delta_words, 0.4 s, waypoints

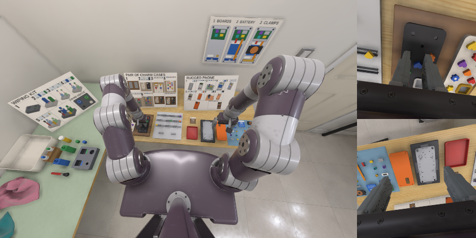R 265 659 313, 0 100 0, -100 0 6, 94. L -278 848 418, 0 100 0, -100 0 8, 24. Base. Camera 1709, 0 88 48, 100 0 0

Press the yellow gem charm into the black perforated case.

R right 1 tipaway 0 L right 76 down 5 away 8 tipaway 0 B500500500
